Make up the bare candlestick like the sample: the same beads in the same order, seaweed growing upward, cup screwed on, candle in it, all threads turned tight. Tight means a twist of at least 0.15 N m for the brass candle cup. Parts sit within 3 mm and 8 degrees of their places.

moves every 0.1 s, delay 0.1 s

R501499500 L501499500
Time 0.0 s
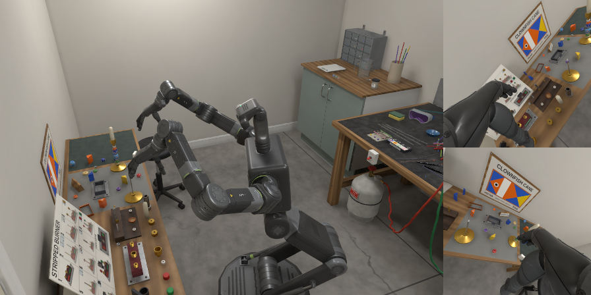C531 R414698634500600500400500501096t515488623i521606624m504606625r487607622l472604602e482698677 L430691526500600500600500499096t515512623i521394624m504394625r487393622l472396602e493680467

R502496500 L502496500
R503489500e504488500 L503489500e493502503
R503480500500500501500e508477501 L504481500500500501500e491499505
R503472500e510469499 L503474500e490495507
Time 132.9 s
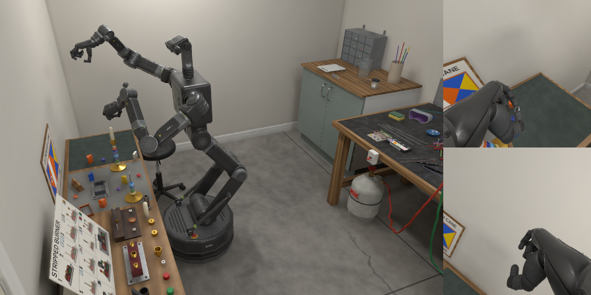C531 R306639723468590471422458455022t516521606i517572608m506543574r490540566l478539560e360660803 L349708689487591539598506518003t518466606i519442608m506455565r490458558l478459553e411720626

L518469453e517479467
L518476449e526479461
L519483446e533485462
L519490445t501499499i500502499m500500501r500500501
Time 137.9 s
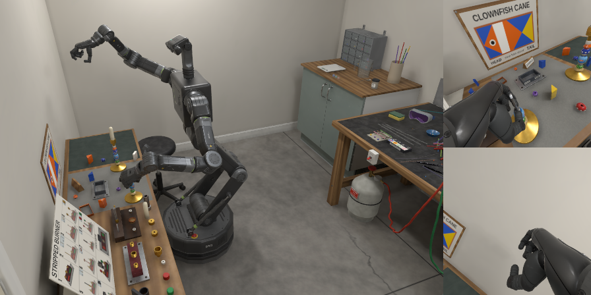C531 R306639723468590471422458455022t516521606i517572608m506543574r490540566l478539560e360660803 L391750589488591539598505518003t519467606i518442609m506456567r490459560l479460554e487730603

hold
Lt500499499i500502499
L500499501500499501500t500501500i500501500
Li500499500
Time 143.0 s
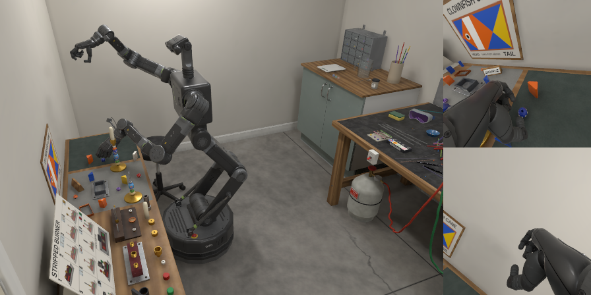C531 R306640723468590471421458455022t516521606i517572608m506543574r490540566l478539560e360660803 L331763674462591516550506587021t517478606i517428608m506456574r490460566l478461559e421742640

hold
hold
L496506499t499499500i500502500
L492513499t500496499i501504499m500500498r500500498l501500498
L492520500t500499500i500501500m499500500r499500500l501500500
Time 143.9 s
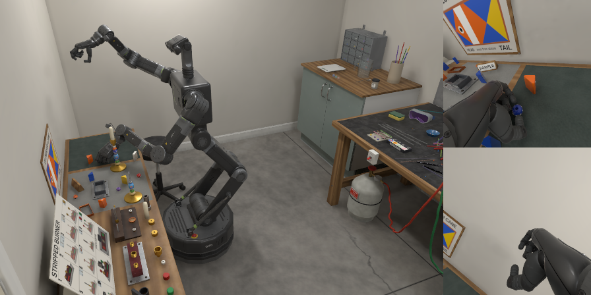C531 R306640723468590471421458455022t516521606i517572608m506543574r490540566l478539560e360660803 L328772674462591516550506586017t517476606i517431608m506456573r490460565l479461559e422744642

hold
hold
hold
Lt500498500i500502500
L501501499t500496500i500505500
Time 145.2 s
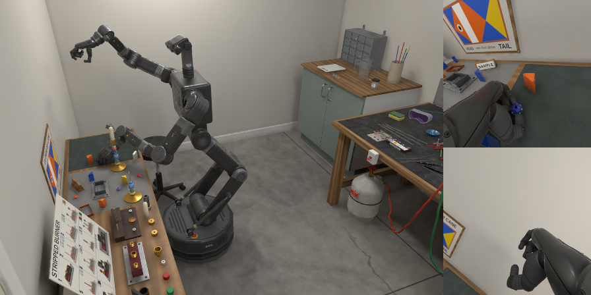C531 R306640723468590471421458455022t516521606i517572608m506543574r490540566l478539560e360660803 L327773674462591516550505586011t518473605i518437607m506456573r490460565l479461559e422744642

L501480499t500497500i501503500m500500497r500500497e493493497
L500467501500499500500t500499500i500503500m500500497r500500497l501499498e488489497
L499458502m500500497e485486499
L498449505i500503499r500499498l500499499e481483503
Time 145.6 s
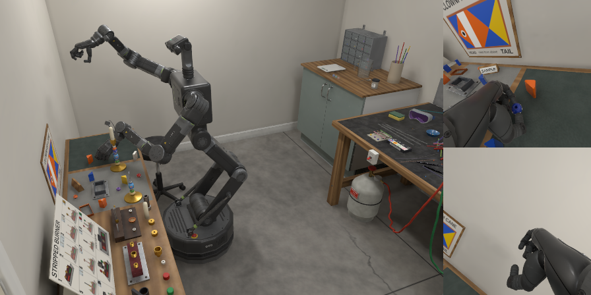C531 R306640723468590471421458455022t516521606i517572608m506543574r490540566l478539560e360660803 L327765674462591516549505587010t518471606i518437608m506456569r490460561l479460555e420742641

L497443505500499500500e478480504
L497440506e475477506
L497439505500499500500e474474507
L497439505500499500500e474471508
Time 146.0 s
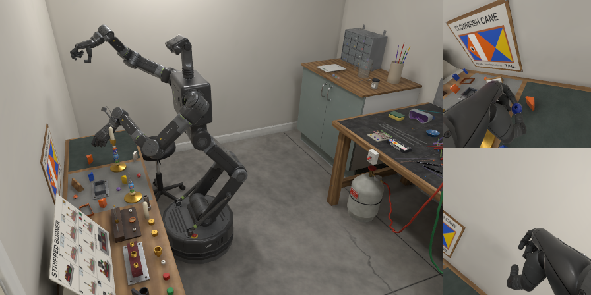C531 R306640724468590471421458455022t516521606i517572608m506543574r490540566l478539560e360660803 L326743676462591515548505587010t518471606i518437608m506456568r490459560l479460555e412735643

L498439504500498500500e475468509
L500440502e477466506
L503440498500498500500e478456494
L506440494e481434473
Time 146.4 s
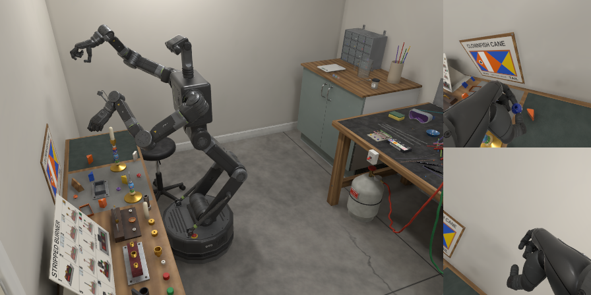C531 R306639724468590471422458455022t516521606i517572608m506543574r490540566l478539560e360660803 L325720678462591515547505588010t518471606i518437608m506456568r490459560l479460555e403723646

L508440489500498500500e488417460
L512441485500498500500e497414461
L515443483501498500500e505425469
L520447478501498500500t499498499e512438472
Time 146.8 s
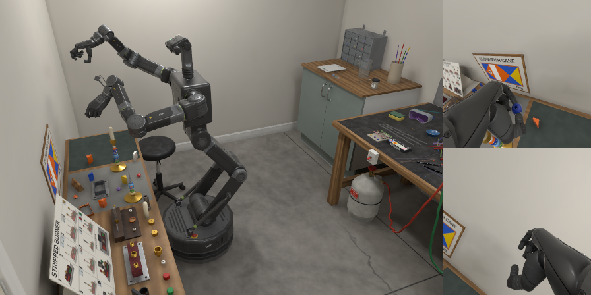C531 R306640723468590471422458455022t516521606i517572608m506543574r490540566l478539560e360660803 L328698674461591513544506590010t518471606i518437608m506456568r490459560l479460555e397695634

L524453471500497499500m500500499l500500499e519447471
Re500501500 L529461464500497499500t500497499i501504499r499499499e526456467
L532466460500497500500t500498499e532464465
L535477457e539471462
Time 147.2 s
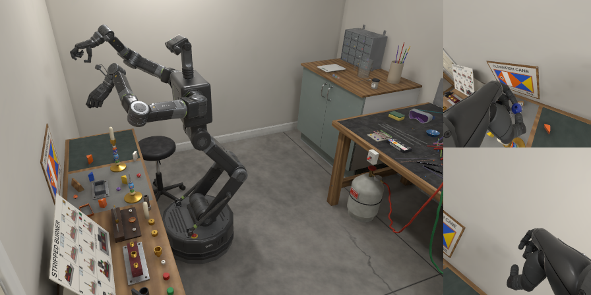C531 R306640724468590471422457455022t516521606i517572608m506543574r490540566l478539560e360660803 L337680662461591512541506591009t518471607i518437608m506456567r490459560l479460554e404673622

L537486455500498500500e547474460
L538495453500497499500m500500501r500500501l500500501e553476461
L539501453500497499500e558480464
L538507454500497499500e560487467
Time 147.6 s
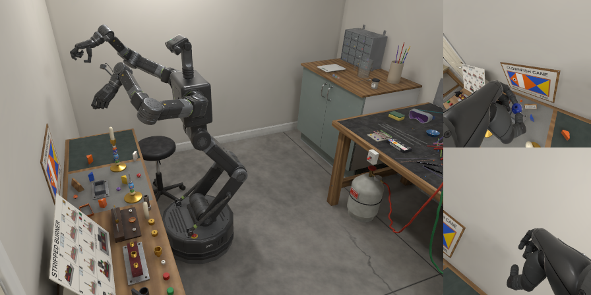C531 R306639723468590471422458455022t516521606i517572608m506543574r490540566l478539560e360660803 L351676644460591510537506593009t518471607i518437609m506456568r490459560l478460554e422662606

L537511455i500504498m500500499r500500499l501500500e556501471
L537514455501498500500t500498498e552513475
L536518456500498500500e551522477
L536522456500497500500m500500501e553523481
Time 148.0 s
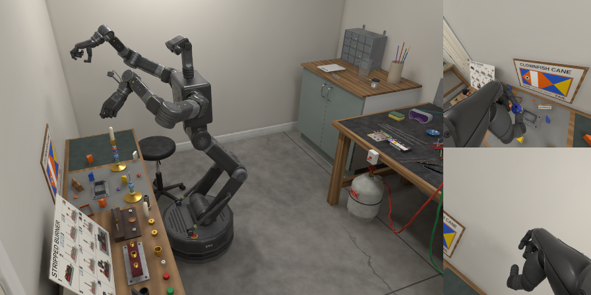C531 R306639723468590471422458455022t516521606i517572608m506543574r490540566l478539560e360660803 L365681627460591510535505594009t518470606i518437608m506456567r490459560l479460554e444662594

L535523458t500499499r500500501
L535525459500498499500
L534526460500497499500
L533528461t500498499m500500499r500500499
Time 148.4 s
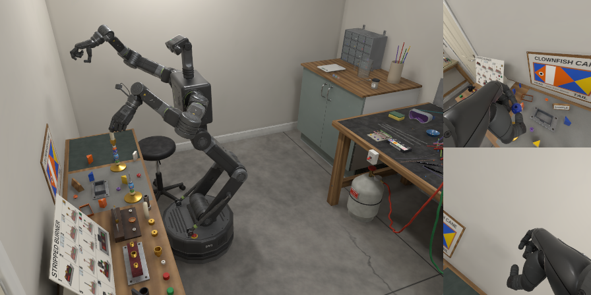C531 R306639723468590471422458455022t516521606i517572608m506543574r490540566l478539560e360660803 L378691609460591508532505595009t518470606i518437608m506456568r490459561l479460555e465671588

L532530462500497500500l500500499
L532533463499497500500t500499499
L531534464499497500500t500498499
L530536465500497500500t500499499m500500501l501500501
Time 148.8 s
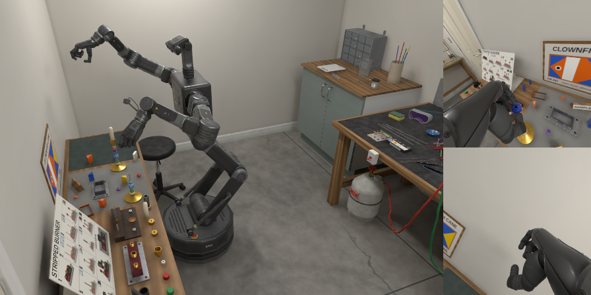C531 R306639723468590471422458455022t516521606i517572608m506543574r490540566l478539560e360660803 L390703594460591507528505596009t518470606i518437608m506456567r490459560l478460554e486680588

L528539466500497500500r500500501
L526543470500496500500
L521544478500496500500
L508538495500495500500t499498499
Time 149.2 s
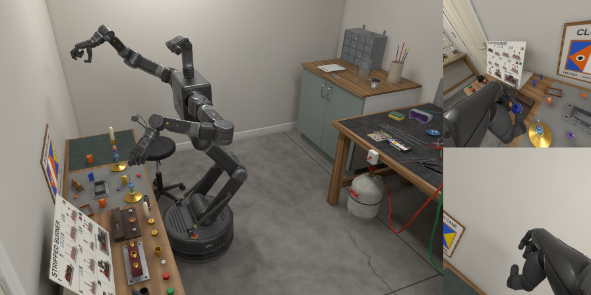C531 R307639723468590471422458455022t516521606i517572608m506543574r490540566l478539560e360660803 L401719581460591505524505597009t518471606i518437608m506456568r490459560l479460555e503684593

L494529511499495500500m500500499r500500499l500500499
L485517522499495500500t500497498i501505498
L485507521t500499499i501504499
L490501514
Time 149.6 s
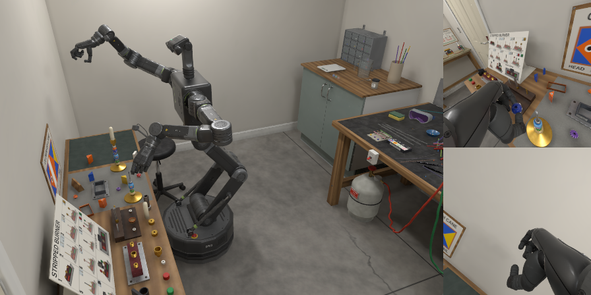C531 R307639723468590471422458455022t516521606i517572608m506543574r490540566l478539560e360660803 L399730584459591502518506598009t518470606i518437608m506456567r490459560l479460554e502684593

Ll500500501
Lm500500501r500500501
hold
hold
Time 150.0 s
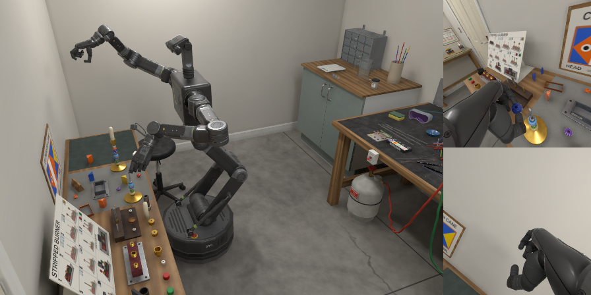C531 R307639723468590471422457455022t516521606i517572608m506543574r490540566l478539560e360660803 L397730587459591502517506598009t518471606i518437609m506456568r490459560l478460555e498684591

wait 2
L499499502
hold
L499499502
hold
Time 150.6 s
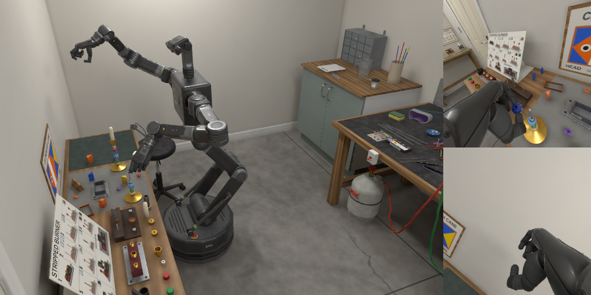C531 R307639723468590471422458455022t516521606i517572608m506543574r490540566l478539560e360660803 L397730587459591502517506598009t518471606i518437609m506456568r490459561l478460555e497684591

hold
hold
L492500503
L484500504
L482501504
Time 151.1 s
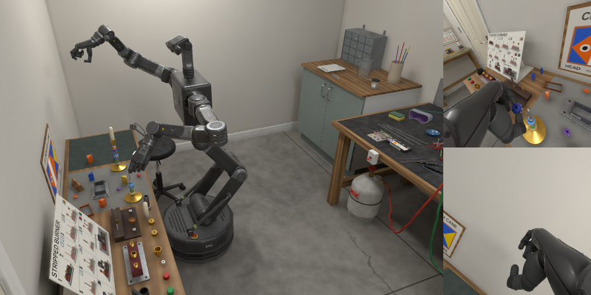C531 R307639723468590471422457455022t516521606i517572608m506543574r490540566l478539560e360660803 L395730587459591502517506598009t518471606i518437609m506456568r490459561l478460555e496684591

L486503503
L492505502
L497506501
L500506501
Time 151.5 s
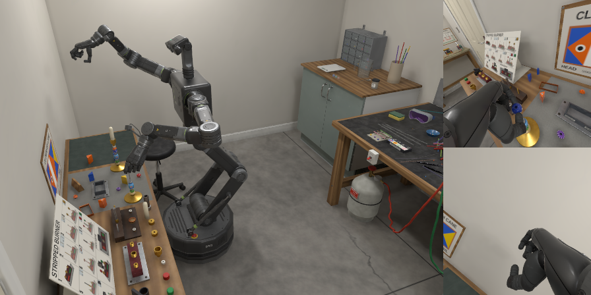C531 R306639723468590471422458455022t516521606i517572608m506543574r490540566l478539560e360660803 L390732588460591502517506598009t518471606i518437609m506456568r490459561l478460555e490684589

L501507501
L501513501
L500520501
L500524501
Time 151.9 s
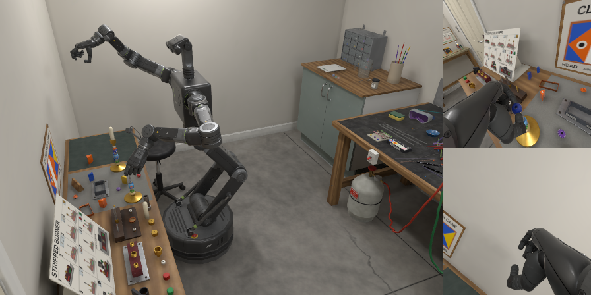C531 R307639723468590471422458455022t516521606i517572608m506543574r490540566l478539560e360660803 L390737588459591502517506598009t518471606i518437609m506456568r490459561l478460555e489685589

L500524501
L501521501
L501515501
L500507501
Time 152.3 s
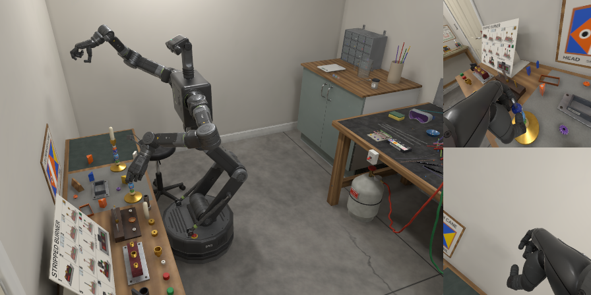C531 R306639723468590471422458455022t516521606i517572608m506543574r490540566l478539560e360660803 L390746588459591502517506598009t518471606i518437609m506456568r490459561l478460555e487686588

L500502501
hold
hold
Li500502499
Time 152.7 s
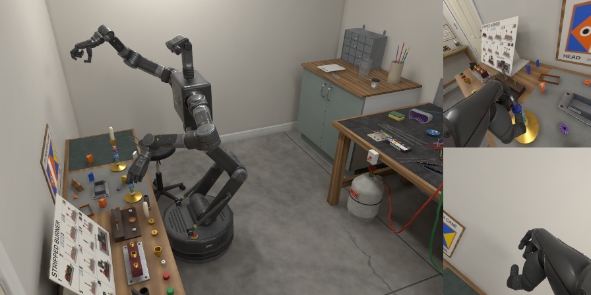C531 R306639723468590471422458455022t516521606i517572608m506543574r490540566l478539560e360660803 L390747588459591502517506598009t518471606i518437609m506456568r490459561l478460555e487686588

L500499501500499500500t500501500i500501500
Li500499500
L502498501500500500500t500502500i500498500
L510495499t500502500i500498500
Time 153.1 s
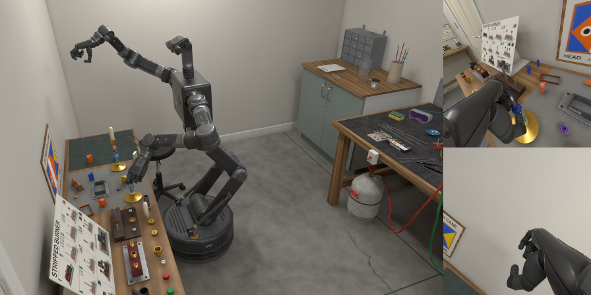C531 R306639723468590471422458455022t516521606i517572608m506543574r490540566l478539560e360660803 L390747588460591502517506598011t518472607i518435609m506456568r490459561l478460555e487686588

L519489498t500503500i500497499
L522477496500502500500t499506500i499493499m500500502r500500502l500500502
L516465496500505500500t499504500i499494499m500500504r500501503
L500455494500508500500m500500505r500501503
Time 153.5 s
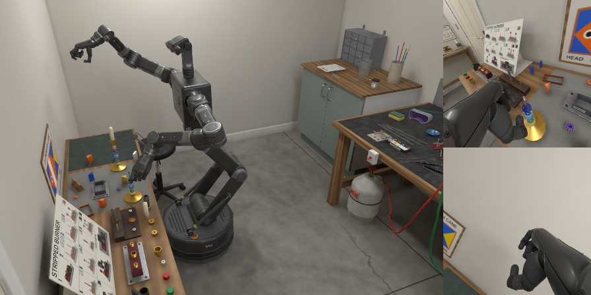C531 R306639723468590471422458455022t516521606i517572608m506543574r490540566l478539560e360660803 L397742587460591502518506598018t518477607i517430608m506456569r490459562l478460556e494685590

L483454494500511500500r500500502l500500502
L464467493500513500500m500500502r500500502
L450485494500513500500i500501500m500500501r500500502
L444503496500512500500e454500488
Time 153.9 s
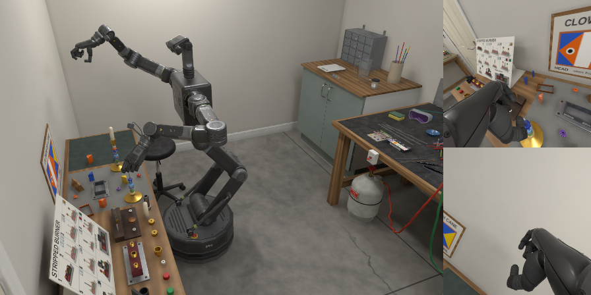C531 R307639723468590471422457455022t516521606i517572608m506543574r490540566l478539560e360660803 L389727585460591509533505594020t517478607i517428608m506456573r490460565l478460558e496683590

L443514498500511500500l501501501e451500490
L446521500500509501500e451502494
L448525501500508501500e452503496
L450528502500507501500e450506500
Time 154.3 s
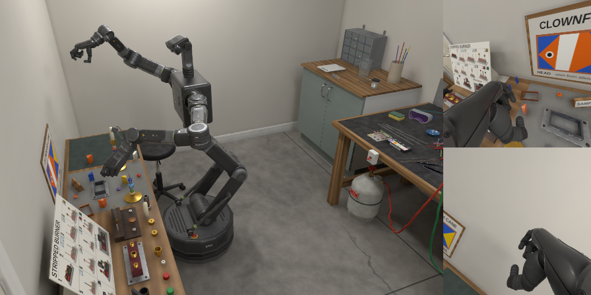C531 R306640723468590471421458455022t516521606i517572608m506543574r490540566l478539560e360660803 L367733584462591515546505589020t517478607i517429608m506456574r490460566l479461559e477684587

L451529503499506501500e453508502
L451531505499506501500
L452532505499506500500
L452531506500506500500
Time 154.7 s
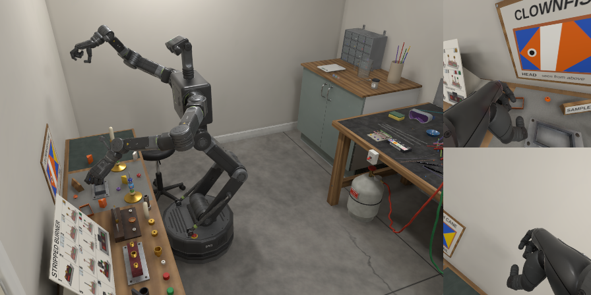C531 R306640723468590471421458455022t516521606i517572608m506543574r490540566l478539560e360660803 L347745585464591518554505584020t517478607i517429608m506456574r490460566l479461559e458687588

L453532507500506501500
L455532509499506501500
L458530509499505500500
L467524508499504500500
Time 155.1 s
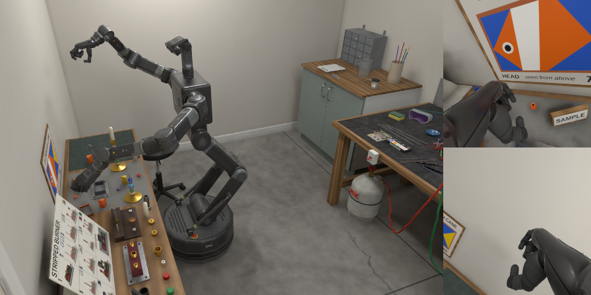C531 R306639723468590471422458455022t516521606i517572608m506543574r490540566l478539560e360660802 L328757588465591521561505579020t517478607i517429608m506456574r490460566l479461559e439693593

L477517505500503501500e473509516
L489508503
L497502501
hold
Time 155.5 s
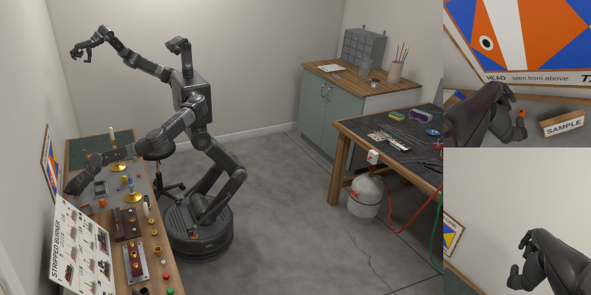C531 R306639723468590471421458455022t516521606i517572608m506543574r490540566l478539560e360660803 L320763590466591523564505576020t517478607i517429608m506456574r490460566l479461559e428697600

hold
hold
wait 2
L502499500
hold
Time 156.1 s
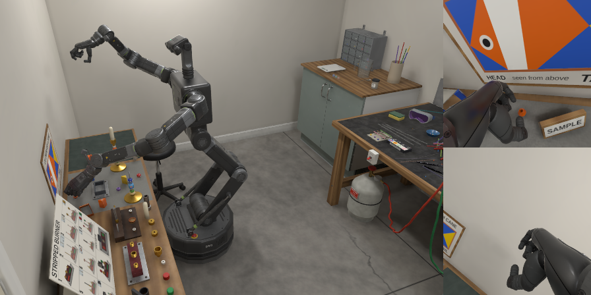C531 R306640723468590471421458455022t516521606i517572608m506543574r490540566l478539560e360660803 L320763590466591522564505577020t517478607i517429608m506456574r490460566l479461559e428697600

hold
hold
L496506501t500498500i500502500
L492513501t500497499i501503499
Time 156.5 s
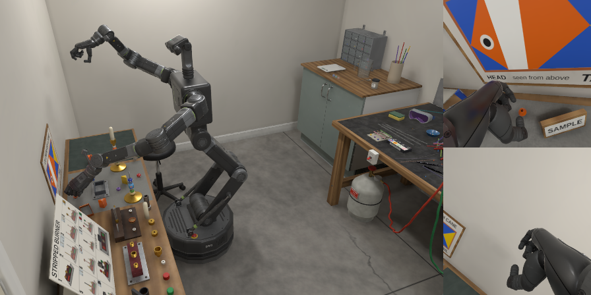C531 R306639723468590471422458455022t516521606i517572608m506543574r490540566l478539560e360660803 L320764590465591522564505577019t517477607i517429608m506456574r490460566l479461559e428697600

L492519502t500498500i500501500
L495519501t500499499i500502499
L499517501t500500501i500499500
L501513500
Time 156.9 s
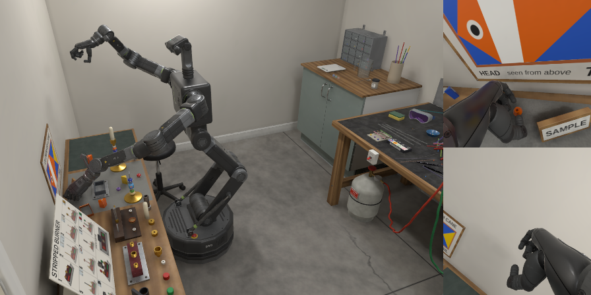C531 R306640723468590471421458455022t516521606i517572608m506543574r490540566l478539560e360660803 L317771590466591523564505577016t517475606i517432607m506456574r490460566l479461559e425701603

L502506500
L501502500
Lt499500500
Lt499501500
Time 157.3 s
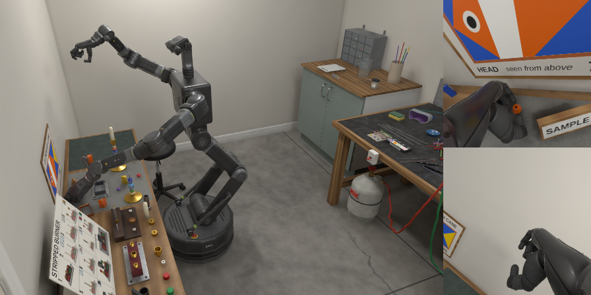C531 R307639723468590471422457455022t516521606i517572608m506543574r490540566l478539560e360660803 L317773590465591523564505577017t518475606i517430607m506456574r490460566l479461559e424703604

hold
Lt500495500i500504500
hold
Li500505500
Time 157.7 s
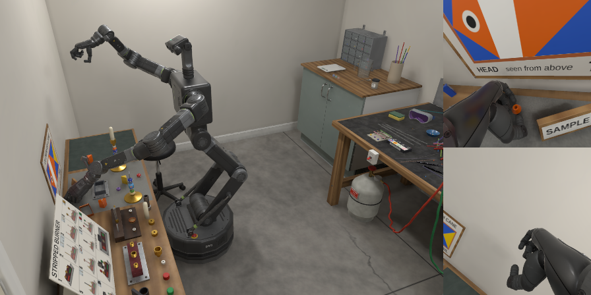C531 R306639723468590471422458455022t516521606i517572608m506543574r490540566l478539560e360660803 L317773590465591523564505577014t518474606i517432607m506456574r490460566l479461559e424703604

Li500505501
hold
Lt499498501i500505500
Lt499501500i500501499
